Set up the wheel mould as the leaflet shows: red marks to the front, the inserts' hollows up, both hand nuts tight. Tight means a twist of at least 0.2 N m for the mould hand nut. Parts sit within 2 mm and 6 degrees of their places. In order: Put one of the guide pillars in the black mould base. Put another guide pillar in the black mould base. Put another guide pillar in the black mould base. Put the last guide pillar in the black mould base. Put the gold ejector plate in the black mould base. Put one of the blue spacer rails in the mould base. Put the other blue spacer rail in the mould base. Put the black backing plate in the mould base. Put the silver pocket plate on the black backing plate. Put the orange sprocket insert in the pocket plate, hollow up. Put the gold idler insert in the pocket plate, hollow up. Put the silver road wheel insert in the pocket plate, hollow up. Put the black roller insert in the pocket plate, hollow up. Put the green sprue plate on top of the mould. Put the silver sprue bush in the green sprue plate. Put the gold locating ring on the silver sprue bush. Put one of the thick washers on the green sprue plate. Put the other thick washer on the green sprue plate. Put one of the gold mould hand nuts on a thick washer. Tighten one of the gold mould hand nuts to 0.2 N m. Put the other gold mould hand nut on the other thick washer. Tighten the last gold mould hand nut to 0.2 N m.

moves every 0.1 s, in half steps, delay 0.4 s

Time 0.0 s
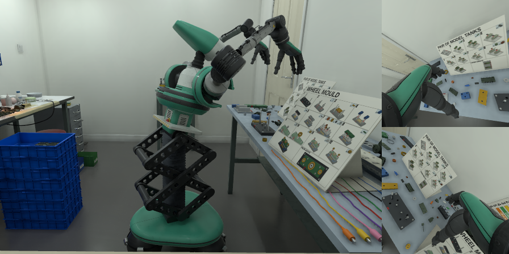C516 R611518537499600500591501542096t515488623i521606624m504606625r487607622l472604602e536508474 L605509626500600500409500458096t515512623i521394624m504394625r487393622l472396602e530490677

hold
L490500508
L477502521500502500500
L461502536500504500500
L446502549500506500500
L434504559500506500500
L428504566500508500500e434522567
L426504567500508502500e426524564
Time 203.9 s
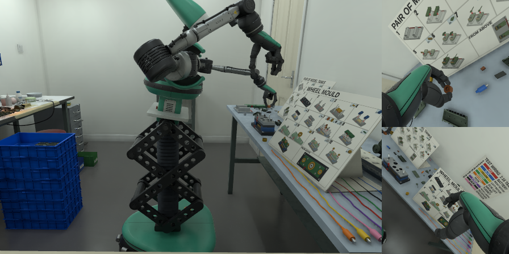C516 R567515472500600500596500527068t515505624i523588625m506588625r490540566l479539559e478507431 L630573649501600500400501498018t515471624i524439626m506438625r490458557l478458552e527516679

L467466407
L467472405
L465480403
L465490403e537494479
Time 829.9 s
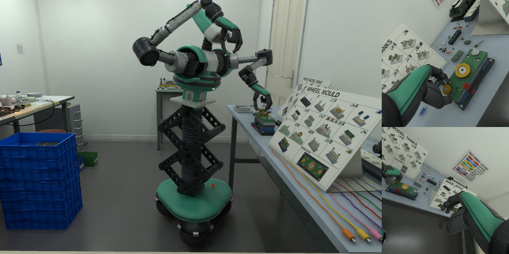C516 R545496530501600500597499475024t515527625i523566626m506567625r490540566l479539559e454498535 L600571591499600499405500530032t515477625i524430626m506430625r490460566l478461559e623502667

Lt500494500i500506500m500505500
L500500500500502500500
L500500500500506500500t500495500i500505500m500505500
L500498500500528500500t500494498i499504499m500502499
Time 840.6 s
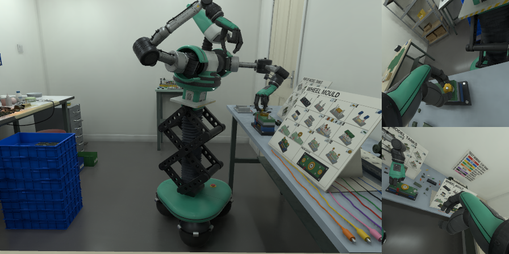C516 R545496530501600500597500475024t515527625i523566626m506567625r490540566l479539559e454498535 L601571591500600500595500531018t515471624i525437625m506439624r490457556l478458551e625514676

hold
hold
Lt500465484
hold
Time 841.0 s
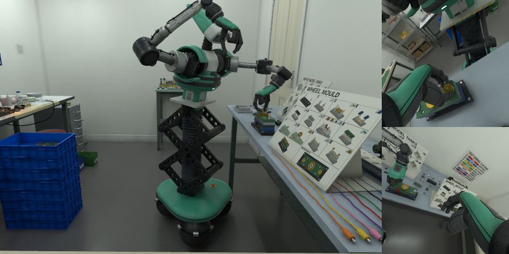C516 R545496530501600500597500475024t515527625i523566626m506567625r490540566l479539559e454498535 L601571591500600499600500503018t518471624i523437625m505439624r490457556l478458551e624515670

hold
L497500504500512500500
L497500504502526499500e495494478
L496498502501532497500t499465484m500512495
L496498502501532497500
L497498504501522497500
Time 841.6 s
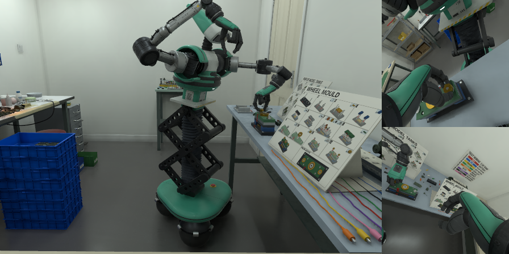C516 R545496530501600500597500475024t515527625i523566626m506567625r490540566l479539559e454498535 L601571591500600499600500502018t518471624i523437625m505439624r490457556l478458551e624516669

Lt497465484m501511495
hold
hold
hold
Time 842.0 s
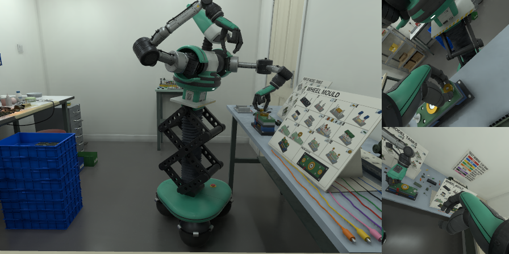C516 R545496530501600500597500475024t515527625i523566626m506567625r490540566l479539559e454498535 L601571591500600499598500480017t518471624i523437625m505440624r490457556l478458551e622515664

Lt496465484i498518493
hold
hold
Lt497481494i498509497m500506497
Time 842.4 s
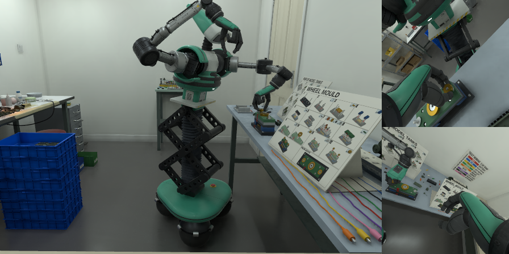C516 R545496530501600500597500475024t515527625i523566626m506567625r490540566l479539559e454498535 L601571591500600499598500478018t518471624i523437625m506439625r490457556l478458551e622515664

Lt501500500i499500500m500501500
Lt501501500i499499500m500499500
L498500501t501501500i500498500
Lt500500499i500497500m500498500
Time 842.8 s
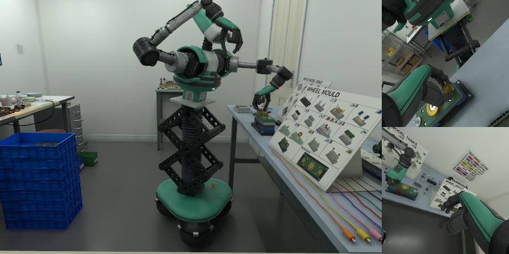C516 R545496530501600500597500475024t515527625i523566626m506567625r490540566l479539559e454498535 L601571591500600499598500479018t517471624i524438625m506439625r490457556l478458551e622515664

Lt500501499i500497500m500497500
Lt499506499i500492500m500491500r500501504l500502503
Lt497506500l500501503
Lt497504500r500502507l501502506
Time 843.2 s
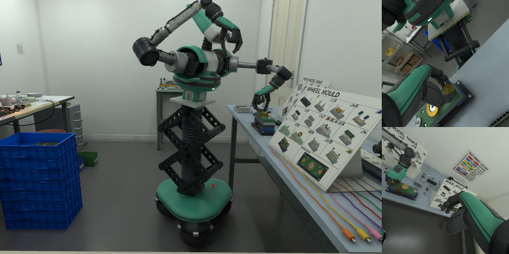C516 R545496530501600500597499475024t515527625i523566626m506567625r490540566l479539559e454498535 L600571591501600499598499478023t518475625i524436625m506437625r490457556l478458551e622515664

Lt498500500m501498500l501501503
Lr500500504
Lr500500502l500500502
Lm500499500r500500502
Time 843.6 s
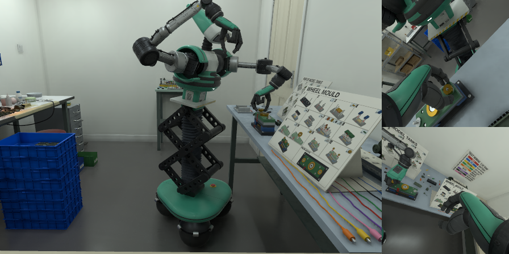C516 R545496530501600500597499475024t515527625i523566626m506567625r490540566l479539559e454498535 L600571591501600500598499478037t516480624i524428625m506429625r490459560l478459554e622515664

hold
Lr500500502l500500502
L500498500500484500500l501501502
L500500500500456500500t500492499i499504499m500504499r500500499l501501500e511498537
L501500502498426501500t500499500i500502500m500502500r500501500l501500501
L504500503498402501500t500494499i500503499m500503499r500500499l501500500e517492591
